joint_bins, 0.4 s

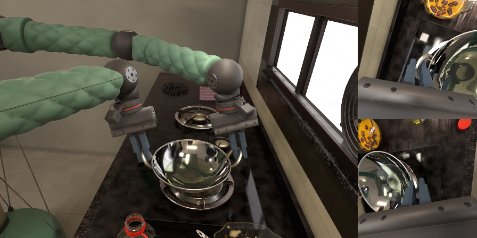R joints 92 37 -95 107 -111 90 -32, 812 -131 118, 31 -19 -93, -94 -22 -27, 9. L joints 87 10 -85 56 80 -71 -32, 1059 -72 122, 30 -20 -93, -94 -23 -26, 10. Torso joints 662. Camera 976 -611 499, -14 87 -47, 98 17 3

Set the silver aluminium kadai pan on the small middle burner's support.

130 128 129 128 130 130 127 0 129 128 129 129 128 126 128 1 128
